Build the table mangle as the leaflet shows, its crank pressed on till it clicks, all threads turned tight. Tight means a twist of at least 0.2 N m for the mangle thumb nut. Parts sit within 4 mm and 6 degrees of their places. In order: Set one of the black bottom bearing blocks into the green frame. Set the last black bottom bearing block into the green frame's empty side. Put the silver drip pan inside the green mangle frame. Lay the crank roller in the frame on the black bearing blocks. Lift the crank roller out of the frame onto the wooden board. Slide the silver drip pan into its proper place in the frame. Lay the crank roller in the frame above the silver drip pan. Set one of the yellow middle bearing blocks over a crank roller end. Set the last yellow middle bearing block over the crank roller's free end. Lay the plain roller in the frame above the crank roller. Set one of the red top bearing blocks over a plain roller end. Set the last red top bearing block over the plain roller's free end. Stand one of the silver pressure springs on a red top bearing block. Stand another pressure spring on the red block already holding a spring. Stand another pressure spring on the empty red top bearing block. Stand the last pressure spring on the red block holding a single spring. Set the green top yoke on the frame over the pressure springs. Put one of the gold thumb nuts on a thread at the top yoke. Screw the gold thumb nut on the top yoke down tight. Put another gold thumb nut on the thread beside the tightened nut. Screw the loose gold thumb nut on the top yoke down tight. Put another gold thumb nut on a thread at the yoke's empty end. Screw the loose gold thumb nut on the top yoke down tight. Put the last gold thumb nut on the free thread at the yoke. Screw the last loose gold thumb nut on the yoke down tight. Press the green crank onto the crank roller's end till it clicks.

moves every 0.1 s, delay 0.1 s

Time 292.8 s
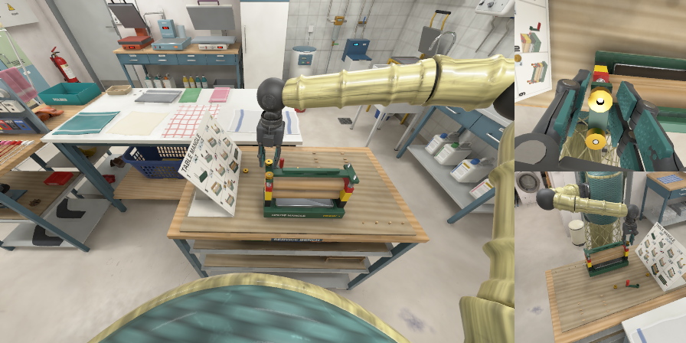C544 R511608376500600500600500492034e623528334

R500500500500477500500
hold
hold
hold
R500500500500522500481e499496499
R500500500500544500500e497488497
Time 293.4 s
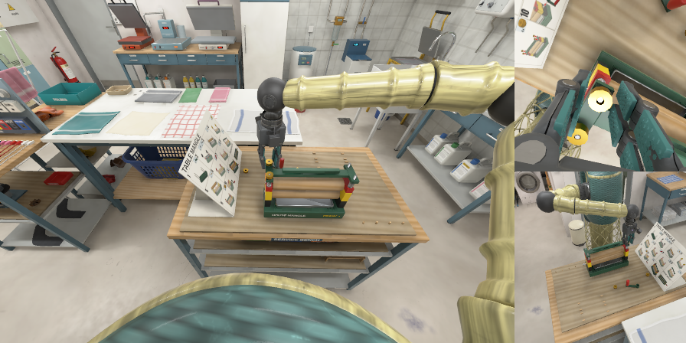C544 R511608376500600500598500522034e624531335

R499500499500553500500e495484496
R499499500501554500500e494483496
R499499501500554500500
R499499501500553500500e493481495
R499499501500553501500e495483494
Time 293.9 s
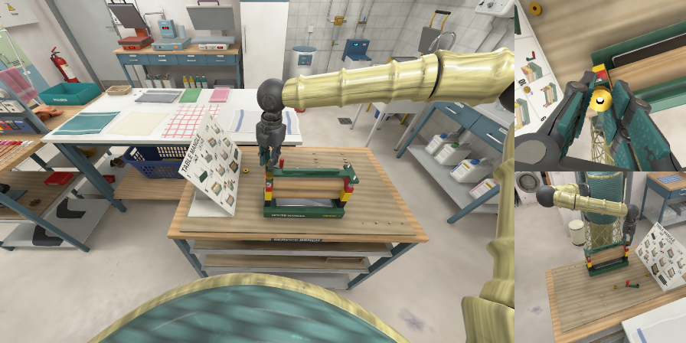C544 R511609376500600500577500436022e621524333

R499499501500553501504e493482494
R499499501501554500500e491480494
R499499501501554500500
R499499501500553500500e489478493
R499499501500553500500e488478493
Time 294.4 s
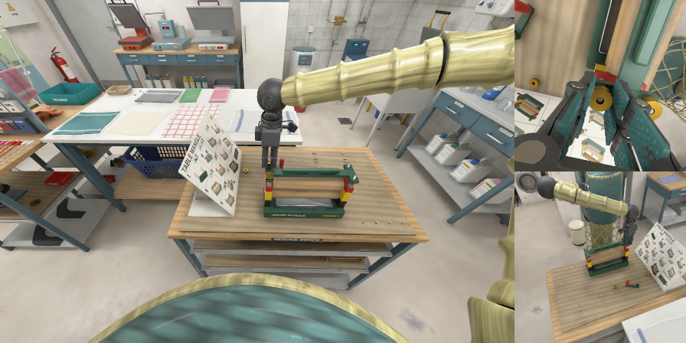C544 R512609376500600500488500401022e617513330

R499499501501554500500e487477492
R499498501501555500500
R499498501500556501500e483474490
R499498501500557501500e481474490
R499498501500557500500e479473489
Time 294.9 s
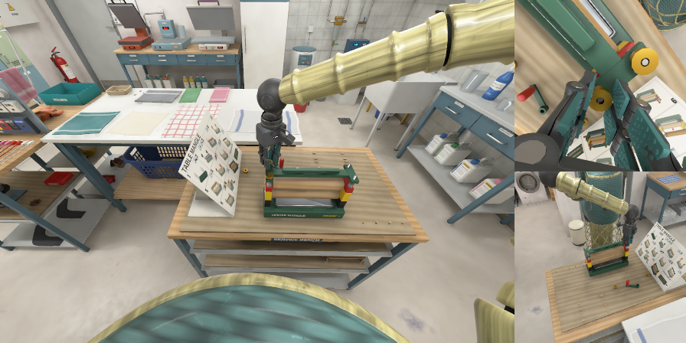C544 R512609376500600500409500458022e609501325

R499498501500556500500
R499498501501556500500e474472486
R498498501501556500500
R499498501500556500500e468472485
R498498501500556500500e466472485
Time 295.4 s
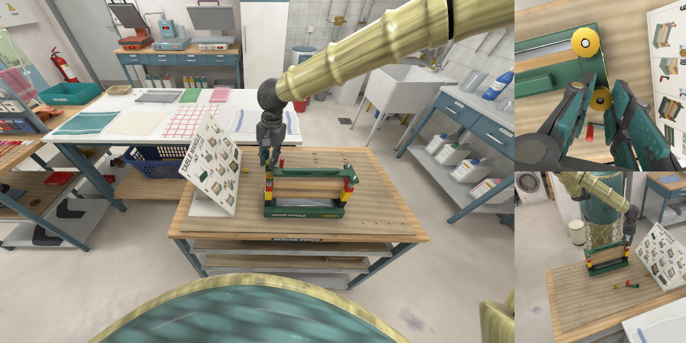C544 R512609376500600500418500558022e596487319

R498498500501556500500e464473484
R498498500501556500500
R498498500500556500500e457476482
R498498500500556500500
R498498500500546500500e464484485
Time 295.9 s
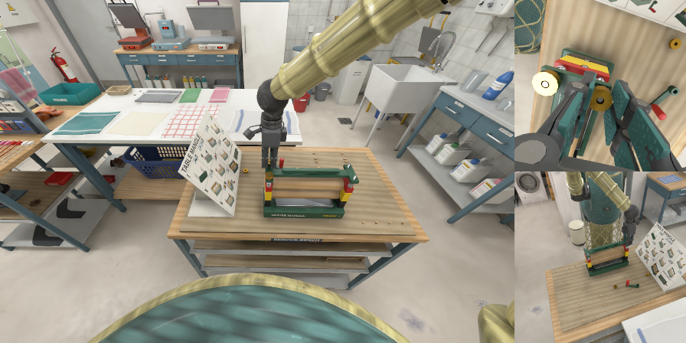C544 R512609376500600500509500600022e577473310

R498498500500524500500
hold
hold
R498498500501477500512
R498498500501454500500e537514513
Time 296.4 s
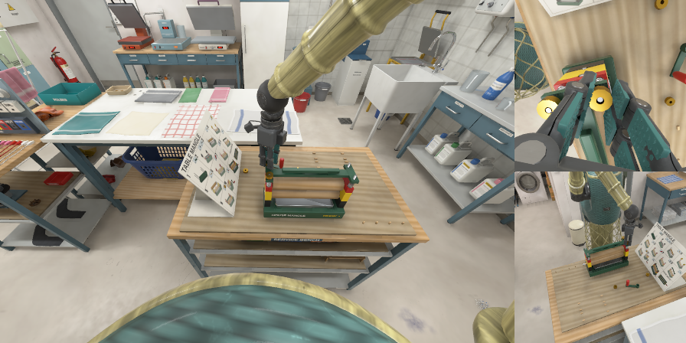C544 R512609376500600500549500587022e567469306

R500499500500444500500
R502501501499444500500e545524518
R501500500500445500500e542526517
R499500499500445499500e539527516
R500500499500445499500
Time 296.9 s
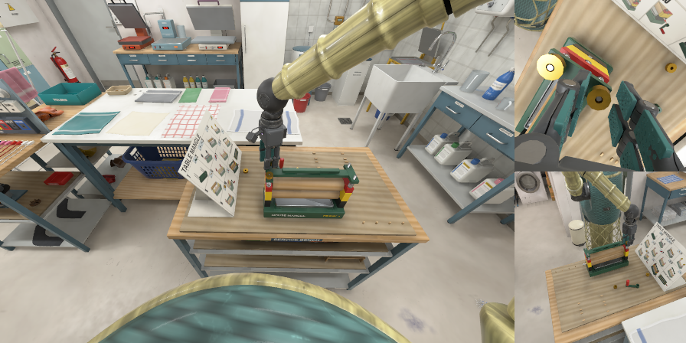C544 R512609376500600501457499590034e588479314

R500501500500445500500e532528515
R500500501500445500500
R500500500500444500500e527528513
R499500499500444500500e525529512
R500500500500445499500e522528512
